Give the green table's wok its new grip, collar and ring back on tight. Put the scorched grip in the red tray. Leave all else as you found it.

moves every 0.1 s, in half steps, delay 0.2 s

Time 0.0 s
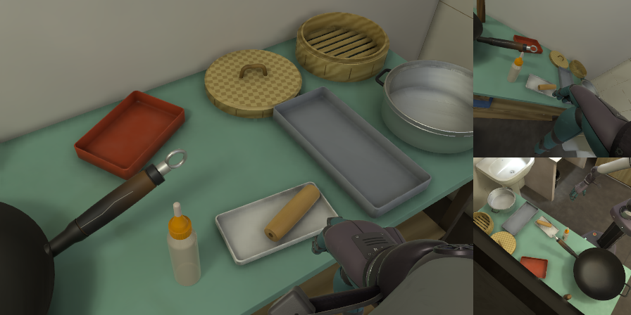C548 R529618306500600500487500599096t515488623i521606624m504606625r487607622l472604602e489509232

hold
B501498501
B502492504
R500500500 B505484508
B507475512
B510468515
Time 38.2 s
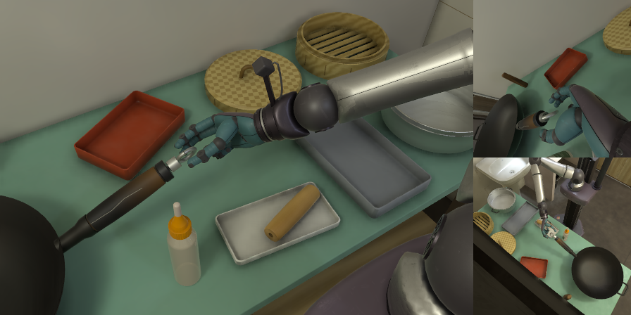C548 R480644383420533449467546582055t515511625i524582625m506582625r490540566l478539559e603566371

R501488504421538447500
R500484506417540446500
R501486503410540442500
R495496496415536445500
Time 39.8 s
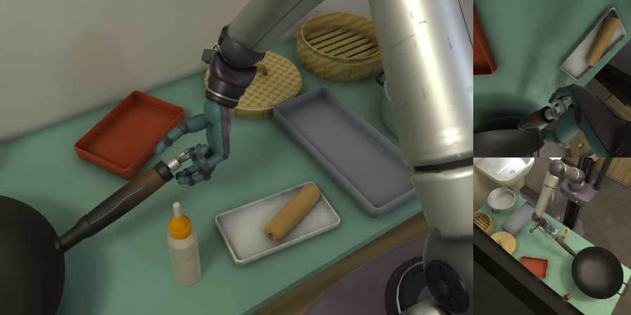C548 R473646379420534451545588487055t515511625i524582625m506582625r490540566l478539559e534534359

R503498499470512481500t500505500i500495500m501496500
R504498499442526465500
R504500499418536451500i500495500m500495500
R506500500411538446500t500504500i500495500m500495500
R508500501421532452500t500504500i500495500m500496500
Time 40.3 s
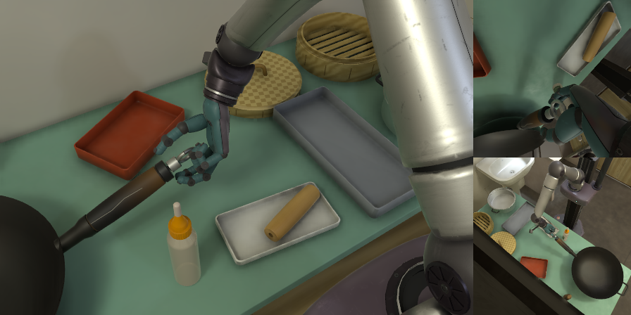C548 R473646379419534451552580469047t515515625i524578625m507578625r490540566l478539559e530539362

R510498501439524462500t500504500i500495500m500496500
R510498501460516476500t500505499i500495500m500496500
R508498501477510488500t500505499i500495500m500496500
R504500499489504494500t500504500i500495500m500496500
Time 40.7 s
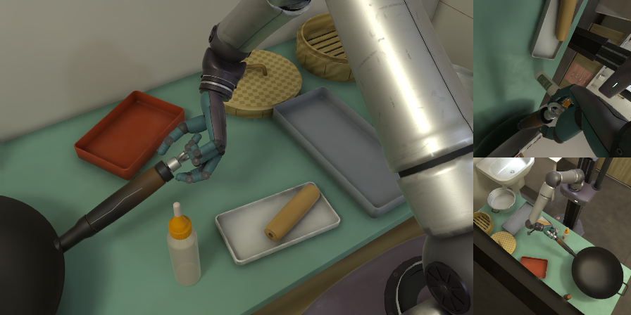C548 R474647380420534451560545434037t515520625i524572625m506573625r490540566l478539559e527549368

Rt500503500i500495500m500496500
Rt499503500i500495500m500496500
Rt499504500i500495500m500496500
Ri500495500m500496500
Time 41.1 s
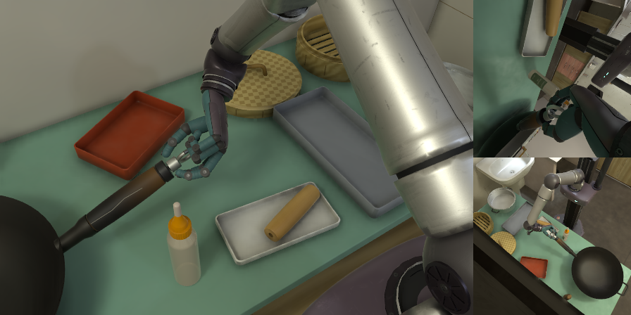C548 R475647380420534451559538429028t516524624i524566625m506569625r490540566l478539559e527551369

Rt500504500i500495500m500496500
Rt500504500i500499500m500496500
Rt500504500i500501499m500496500
Rt500499500m500496500
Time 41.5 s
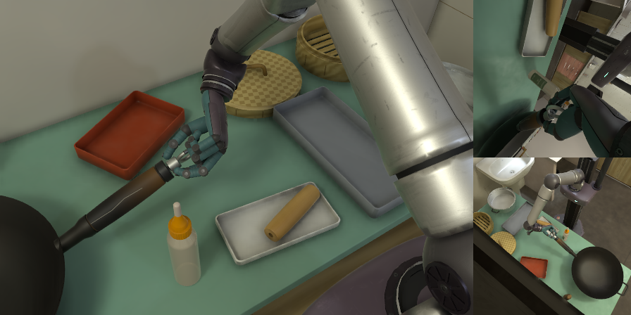C548 R475647380420534451559538429018t515529624i524561626m506563625r490540566l478539559e527551369

Rm500498500
Rt501506499i499496500m500498499r500500499l501500500
R503498499501500503500t501513497i499493499m500496498r500500497l501500498
R503498499512496508500t501510498i499495499m500497498
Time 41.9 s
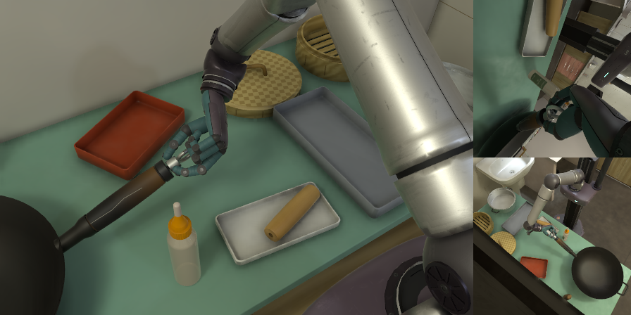C548 R475647380420534451559538429018t515528624i524562625m506560625r490540566l478539559e527551369

R501498498526490515500t501510497i499495498m499496498r500500497l501500497
R501498498544482526500t501511497i499494498r500500497
R501498498556476534500m500495498r500500497l500500498
R501498498565472539500t501511497i499493498r500500497l500500498
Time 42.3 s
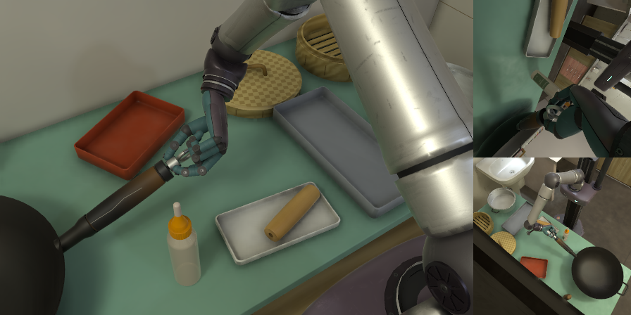C548 R475647380419534452559549436014t515531624i524561625m506560625r490540562l479540556e527547367

R501498498570470541500i499492498r500500497l500500498
R501498498572468542500l500501498
R501498498572468544500t501512497r500501497l500501498e544446471
R501498498572470544500t501513496l500501498
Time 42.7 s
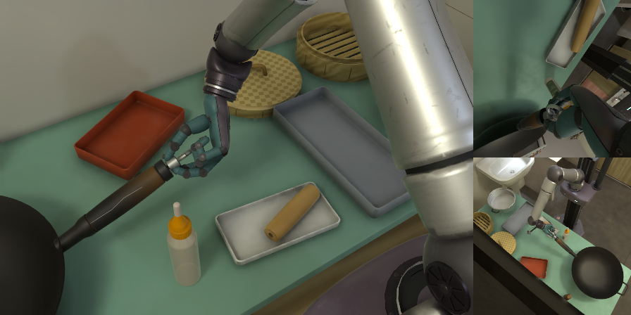C548 R474647380419534451552579468013t515531624i524561625m507559624r490540559l479540553e531538362

R501498498572470544500t501514496i498491497
R501498498572470542500t501514496m499495498r499501499l500501499
R499498497572470542500i498490497
R499498497572470542500t500514496r499502499
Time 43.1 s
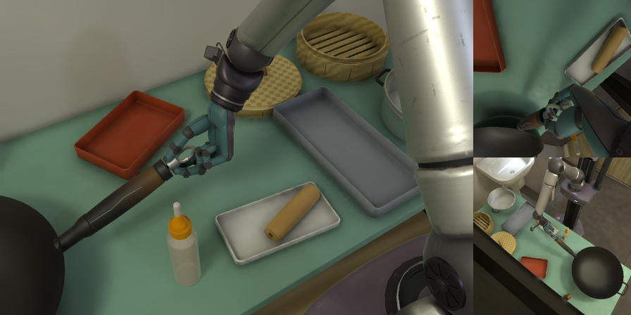C548 R474647380419533451536593504013t515532624i524561626m507559624r490541557l478541552e537532359

R499498497572470542500
R501500496572470542500
R501500496570470543500
R501500496570470543500
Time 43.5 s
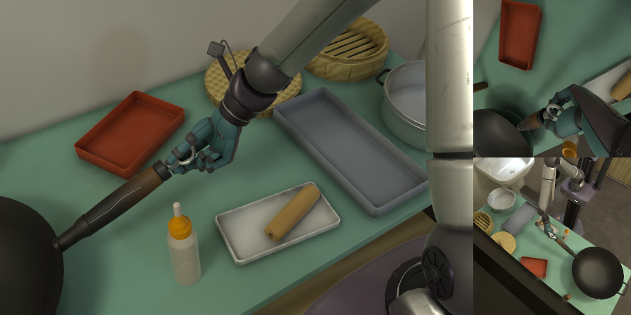C548 R474647380420534451507587549013t515532624i523561626m506559624r490543556l478542551e556532363

R501496498572470544500
R500492500573470546500t501515495m500497499
R499490504573472546500
R498490506573472546500
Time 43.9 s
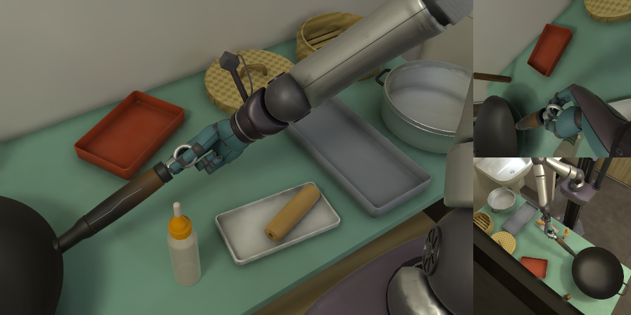C548 R474648379421535449479562576012t515531624i524561626m506557624r490543556l478542551e588556374

R498492506573472546500
R499492504573472546500
R500494500573472546500
R503494499571472546500
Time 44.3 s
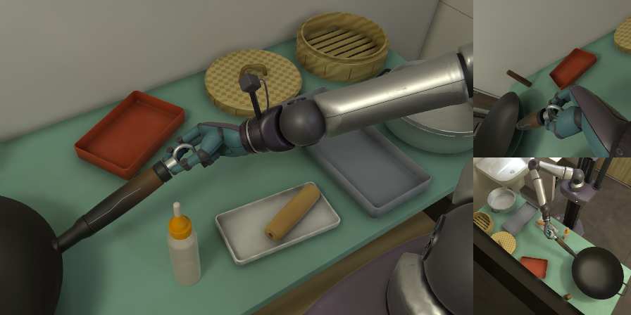C548 R474647380421535450455521587012t513532624i523561626m506559625r490543556l478542551e609592372

R503496499569472545500
R503498499562474540500
R504498499552478533500
R506496500536484523500
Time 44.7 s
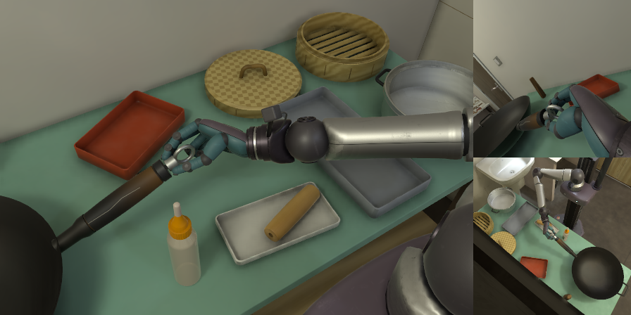C548 R474647380420535451442477578013t512532624i523560626m506559625r490543556l478542551e615619362

R508494501525490515500t505515496e496530486
hold
hold
R504496499501498503500t505516495m500497499
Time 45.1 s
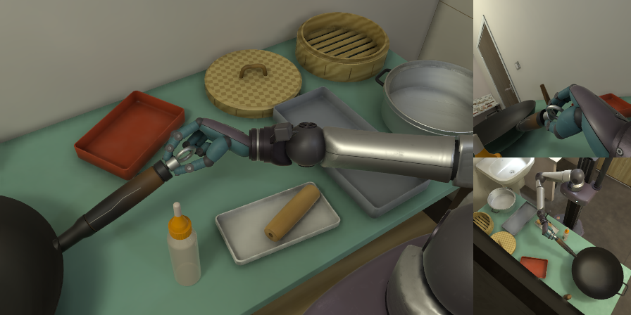C548 R474647380420535451440459569013t513531624i523560625m506558625r490543556l478542551e614627359

hold
hold
hold
hold
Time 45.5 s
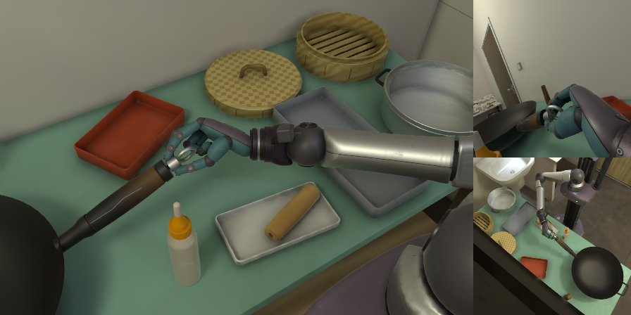C548 R475647380420534451440457568013t513531624i523560625m506558625r490543556l478542551e614627359

Rt502508498i499495499m500499500
R503496499498500499500t500499500i500499500m500499500
R503496499495502496500t500498500i500502500m500502500
R503496499491504495500t501497500i500505500m500504500
R501500498481508487500t502492500i500512500m500512500r500499502l500499501
R501500498469514481500t503480499i500521500m500523500r501497503l500500503
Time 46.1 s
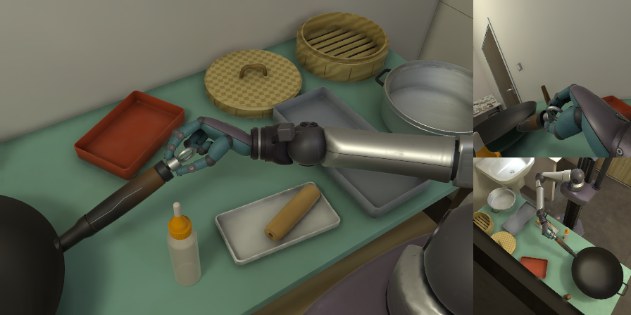C548 R475646380420534451440458568016t512528625i523560626m506559625r490543556l478542551e614626359

R499500497442524465500t502484499m500519500r500498506l500499503
R501498498419534451500t501491500r500499504l501498506
R501500496408540443500t500499500
R501500496406540440500m501500500r500500502l500500503
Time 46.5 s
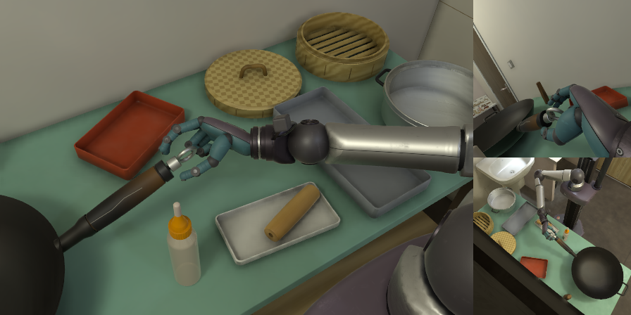C548 R475646380420534451443481580055t515511624i523581626m506581625r490540561l478541554e615612365

R501502496412538442500r500500502l500500502
R501500498417536446500r500500502
R501500498422536450500r500500502
R500496500424536451500r500500502e282250463
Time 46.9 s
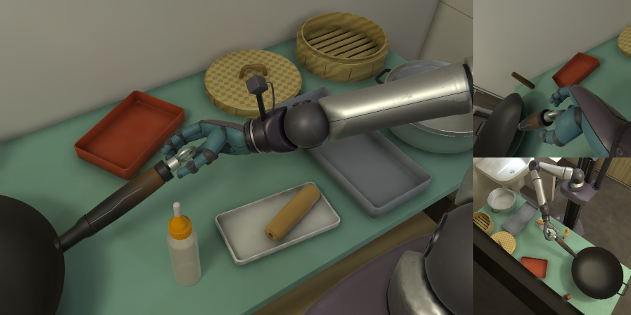C548 R475647380420533450463539584056t515511624i523582626m507582625r490540563l478539559e601573374

R499494502424536451500r500500502e257278431
R498490506422536450500
R500486506415538445500e271380409
R500486506408540441500
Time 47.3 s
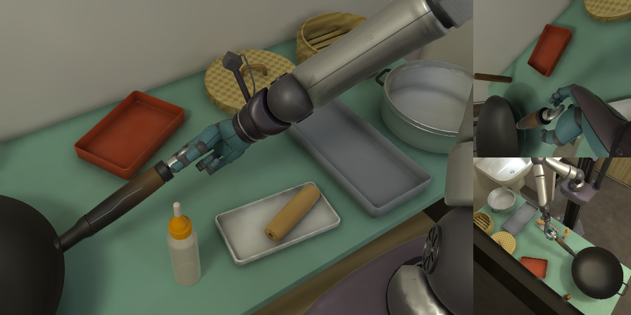C548 R475648379420533450489574566056t515511624i523582626m507582625r490540565l478539559e577545371

R503488503399542436500
R504494501394544432500
R506498500409538439500
R507502498438524458500
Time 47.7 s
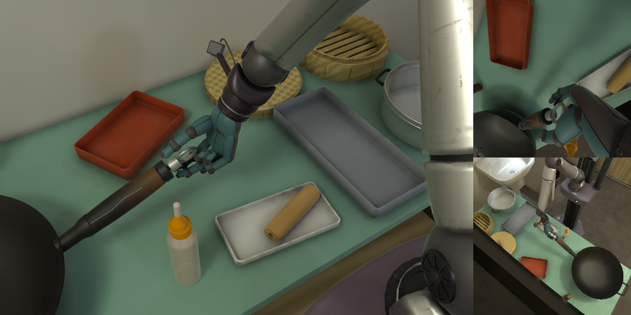C548 R474646380419532451524594523056t515511624i523582626m507582625r490540566l478539559e545530360

R508502496468512476500
hold
hold
hold
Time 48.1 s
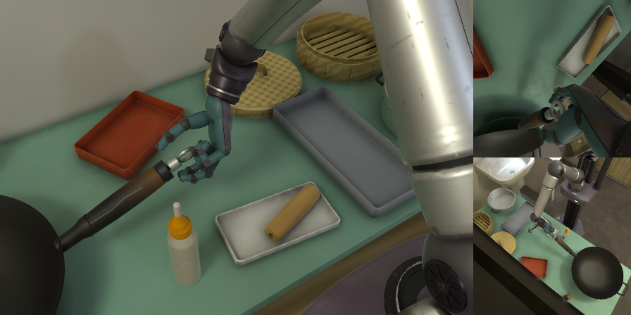C548 R474646380419534451548586480056t515511624i523582626m507582625r490540566l478539559e534535360

hold
hold
R503500499472512484500t500505500i501495500m500495500
R503500499445524469500
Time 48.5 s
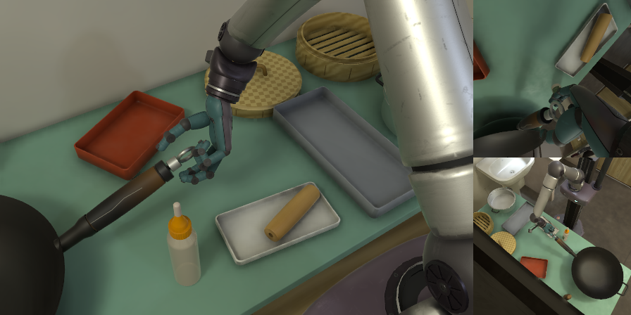C548 R475646380420534451549584478056t515511624i523582626m507582625r490540566l478539559e533535360

R503502499423534452500t500505500i500495500m500495500
R503502497416534450500t500504500i500494500m500495500
R506500496425530455500t500504500i500494500m500495500
R506500496440524465500t500504500i500494500m500495500
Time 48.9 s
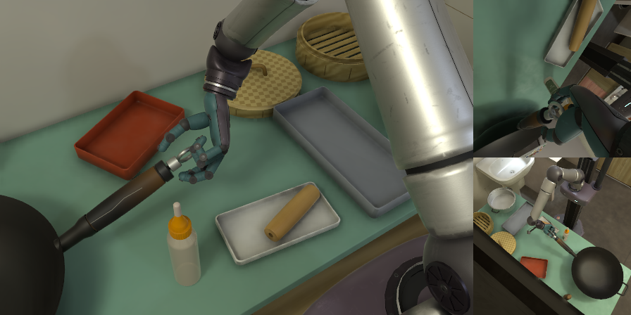C548 R475646380419534452557566451046t515516624i524577626m507577625r490540566l478539559e530541364

R505498498462516476500t500504500i500494500m500495500
R503498497477510488500t500504500i500494500m500495500
Rt500504500i500494500m500495500
Rt500504500i500494500m500495500
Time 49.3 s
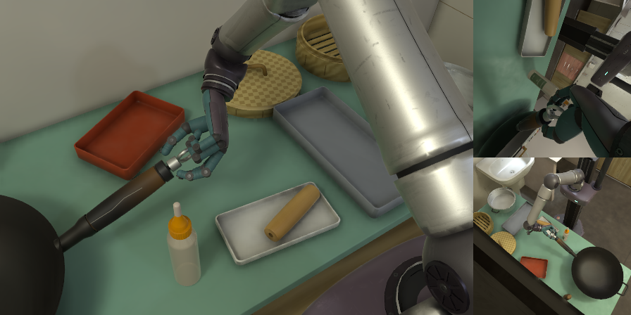C548 R475646380420534451559535427034t515521624i524569626m507570625r490540566l478539559e527551370

Rt500504500i500494500m500495500
R500500500500500500500t500504500i500494500m500495500
Rt500504500i500494500m500495500
Rt500505500i500499499m500495500
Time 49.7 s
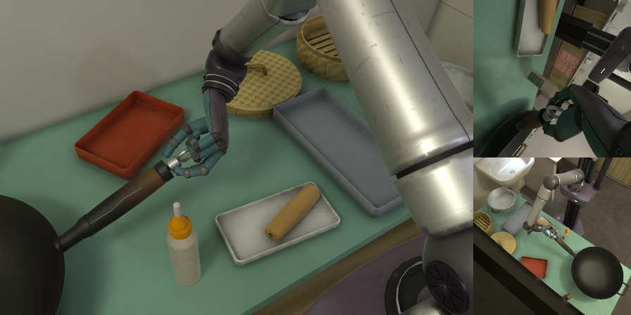C548 R475646380419534451558532425021t515526624i524561626m507563625r490540566l478539559e527552371

R503498499t500505500m500495500
Rt500499500m500495500
Rt500503499i499497499m500499499
Rt501510498i499494499m499497498r500500498l501500499
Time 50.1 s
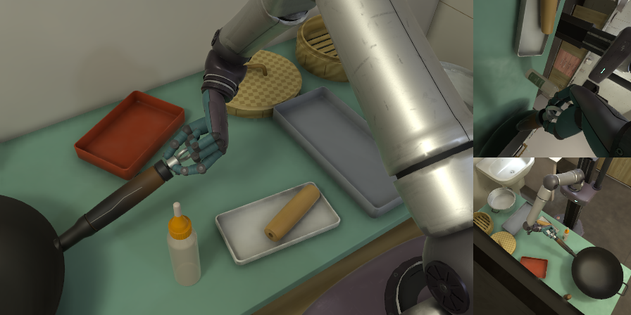C548 R475646380419534451558532425016t515528625i524561625m507559626r490540566l478539559e527553371

Rt501514497i499494499m499496498r500500497l501500497
R501498498502500501500m499496498
R501498498513494506500i499493498m500495498r500500497l501500497
R501500498526488515500t502512497r500500497
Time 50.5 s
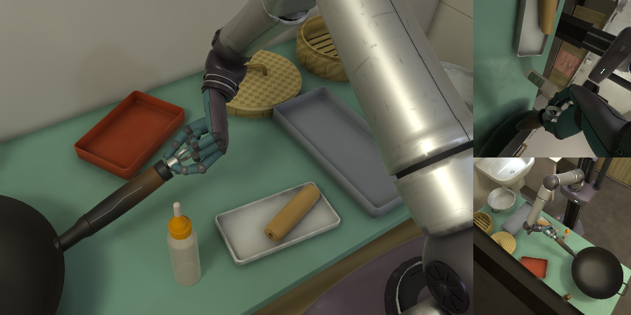C548 R475646380419534451558532425014t515530624i524559625m506558625r490540564l479539557e527552371

R501500498542482525500i498492498l500501498
R501500498554478533500t501513496r500500497l500500498
R501500498563474539500l500500498
R501498498567472540500t501514496i499492497r500501497l500501498
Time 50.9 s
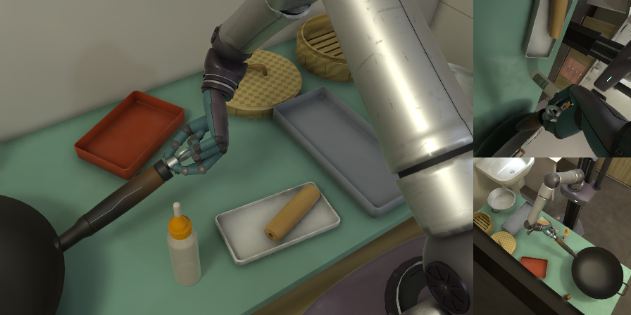C548 R475646380419534451559551438013t515530625i524559626m506557625r490540560l479540554e528547368

R499498497567470540500i499491497l500501498
R499498497567470540500t501515496m500495498r500501498
R499498497569470540500t501516495i498490496r500501499l500501499
R499498497569472540500r500501499
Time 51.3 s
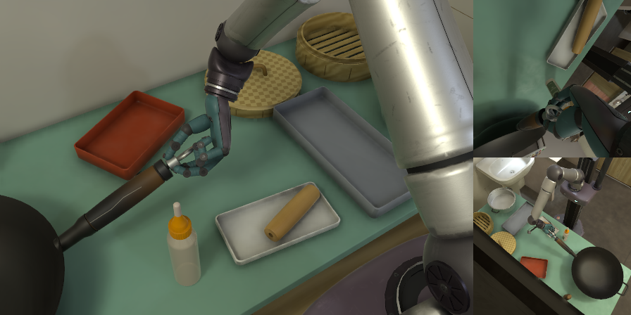C548 R475647380419534451553577465013t515530624i524559626m506557625r490541558l479541552e531539363

R499498497569472540500i498489496l500501499
R499498497569472540500r499501499
R499496497569472540500
R499496497567472540500
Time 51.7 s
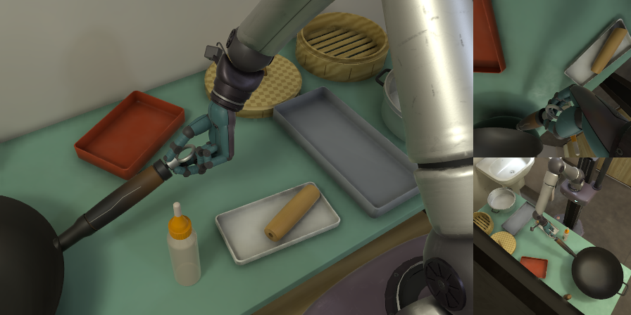C548 R475647380420534451536593504012t516531624i525560626m506557625r490542557l478542551e537532359

R501496498567472540500e609512533
R501498496567472540500t500514496i497488496r500501500
R501498496569472540500
R501498496568472542500
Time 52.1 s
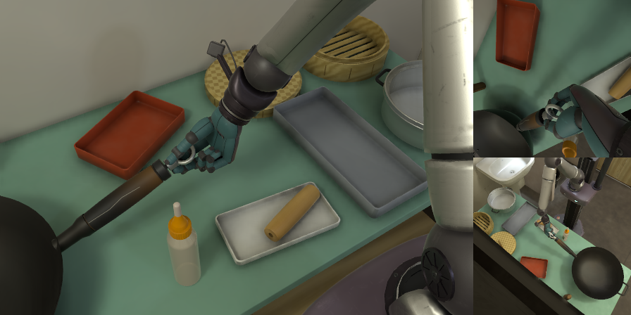C548 R474647380420534451512590542012t515532624i525560626m506558625r490542556l478542551e549530360

R501496498568472542500
R500492500568472542500
R499490504570472543500
R499490504569474545500
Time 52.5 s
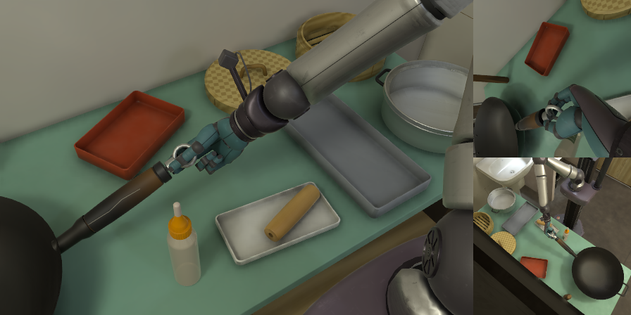C548 R475648379421535450482566573012t515530624i524559626m506556625r490543556l478542551e585553374

R499490504569474545500
R499492502567474544500
R499492502568474542500t504515495
R502494501568472542500
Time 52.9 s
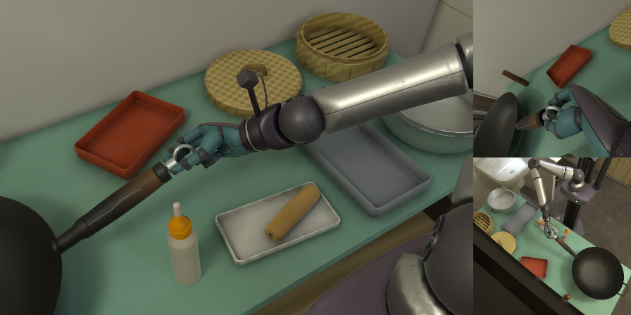C548 R474647380420534450459529586012t513530624i524559626m506557625r490543556l478542551e608587373

R503496499568472542500
R503496499566472542500
R504498499559476537500
R504498499550480532500
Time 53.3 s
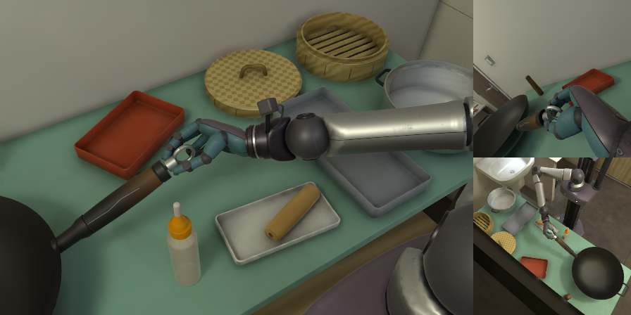C548 R474647380420535451445491583013t514530624i524559625m506557625r490543556l478542551e614608367

R506496500536484523500
R508494501523490514500t505517495m500496498
R508494501512494508500e499510496
hold
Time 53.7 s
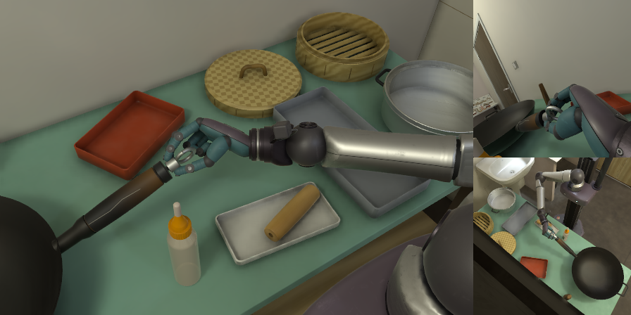C548 R474647380420535451441461571013t513529624i524558625m506556625r490543556l478542551e614626359

hold
hold
hold
hold
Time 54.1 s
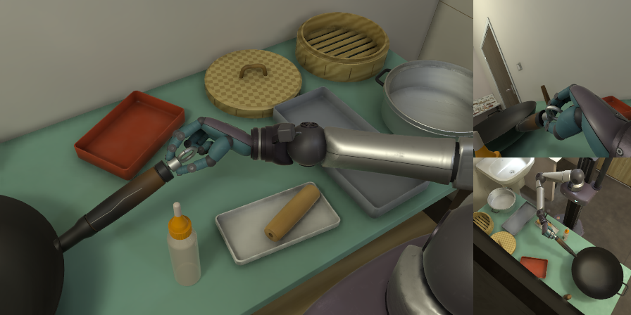C548 R475646380420534451441457568013t514529624i524558625m507556625r490543556l478542551e614628358

hold
Rt502509498i499495498m500499499
R503496499498500499500t501500500i500499500m500499500
R503496499495502496500t500498500i500502500m500502500
R503496499491504495500t501497500i500505500m500504500
R501500498481508487500t501492499i500513500m500514500r500499502l500499501
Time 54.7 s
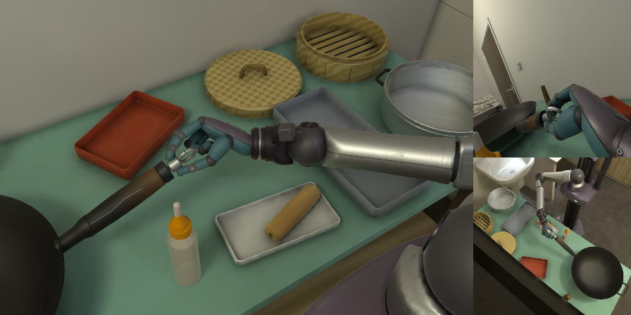C548 R475646381420534451441458568015t513527625i524558625m507557625r490543556l478542551e614628358

R501500498469514481500t502480499i500523500m500525500r500500504l501497503
R499500497442524465500t501484499i500519500m500520500r500499504l500499504
R499500497419534451500t501493500r500497504l500499503
R501500496408540443500r500498504l501499505
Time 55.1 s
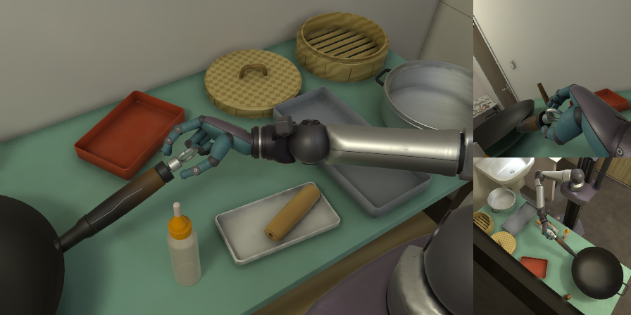C548 R475646381420534451442475578054t515510624i524579625m507579625r490542560l478540553e616619362

R501502496406540440500r500498504
R501502496411538444500r500500502l501500504
R501500496417536446500t500501500r500500502
R501498498420536449500
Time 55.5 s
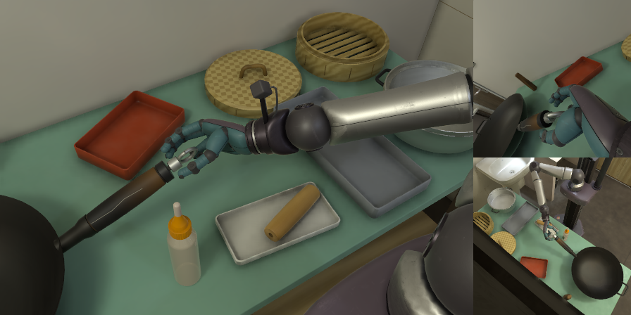C548 R475646380420533450457526586056t515510624i524582625m507582625r490540564l479539558e611593371

R500496500422536450500e278244462
R501492504420536449500e256278433
R499488508420538449500r500500501e257328414
R500486506413540445500e274384412
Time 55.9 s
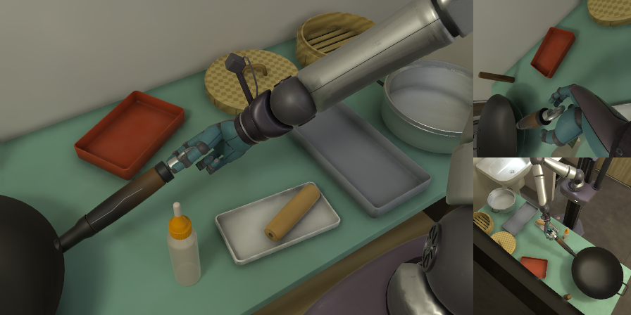C548 R475648379420533450486571569056t515511624i524582625m507582625r490540565l479539560e586553373

R501486504404542440500e306440429
R501490503396544433500e342488461
R504496501391544429500
R506500500413536440500
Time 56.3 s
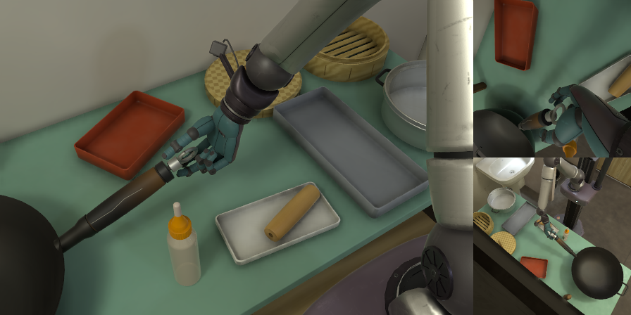C548 R474646380419532451525595520056t515511624i524582625m507582625r490540566l479539560e545530360

R509502499443522462500
R508502496473510480500
hold
hold
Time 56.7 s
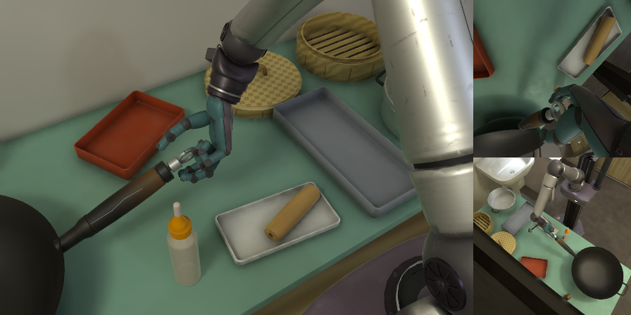C548 R475646381419534452548585480056t515511624i524582625m507582625r490540566l479539560e535535361

R503500499
hold
hold
hold
Re487502494
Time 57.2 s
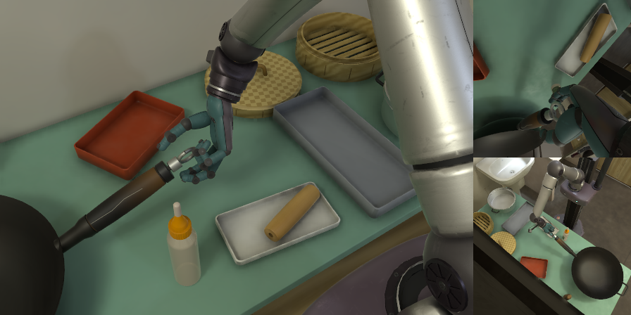C548 R475646380420534451549584478056t515511624i524582625m507582625r490540566l479539560e534535361

Re474502489
R501498498498502499500t500505500i500495500m500496500e467504486
R501498498475510485500e469520504
R503500499449522470500t500505500i500495500m500496500
R503500497426530456500t500504500i500495500m500496500
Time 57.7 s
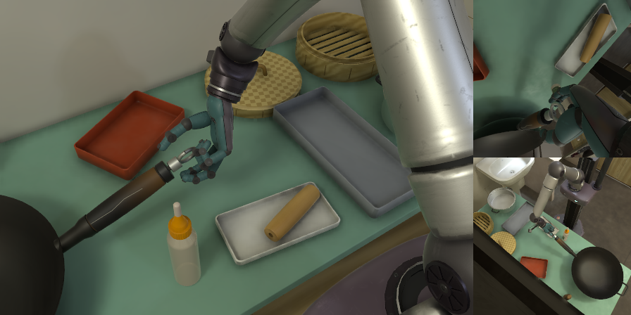C548 R475646380420534451549584478054t515512624i524581625m507581625r490540566l479539560e532535360

R503500497418534451500t500504500i500495500m500496500
R504500495425532455500t500504500i500495500m500496500
R506500494438526464500t500504500i500495500m500496500
R506500494460518476500t500504500i500495500m500496500
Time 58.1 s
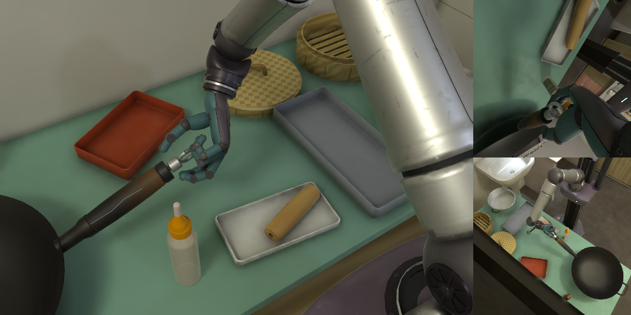C548 R475646380419534452558562447042t515518624i524574625m507576625r490540566l479539560e527543364

R504500495477510488500t500504500i500495500m500496500
R503500497489504494500t500504500i500495500m500496500
Rt499504500i500495500m500496500
Rt499504500i500495500m500496500
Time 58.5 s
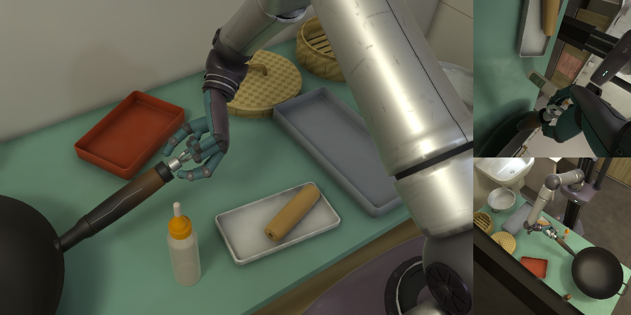C548 R475646379419534452558534426030t516523624i524567625m507570625r490540566l479539560e525552369

Rt500504500i500495500m500496500
Rt500504500i500495500m500496500
Rt500504500i500495500m500496500
Rt500504500i500500499m500496501
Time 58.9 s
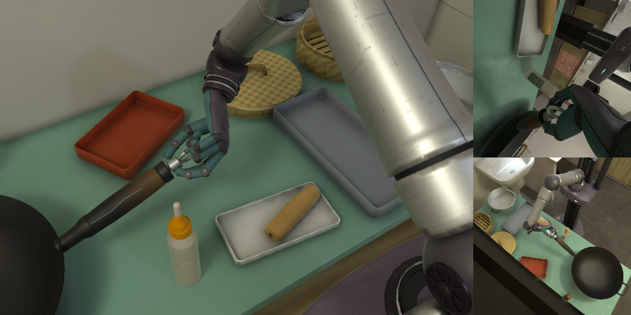C548 R475646379419534452558532426021t515527624i524562625m507566625r490540566l479539560e525552369

Rt500499500m500496501
R501498498t500499500i499500500m500495500
Rt500502499i499500500m500499499
Rt501508498i499497499m500497498r500501499l500500499
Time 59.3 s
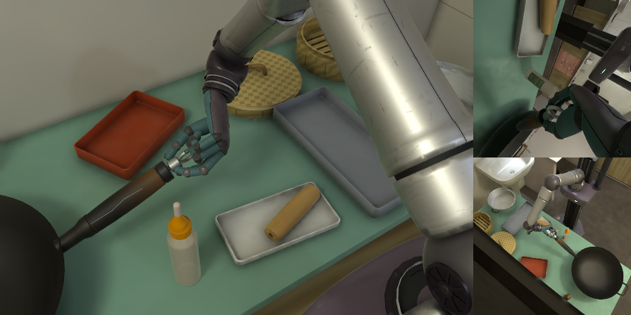C548 R475646379419534452558532426017t515528625i524562625m507560626r490540566l479539560e525552369

Rt501511498i500496499m499496498r500500497l500500497
R503498499511496506500t501512498i500495499m499495498
R503498499525490515500t501512497m499494498r500500497l501500497
R501498498540484524500t501512497i499494498m500494498r500500497l501501498
R501500498554478533500r500500497l501501498
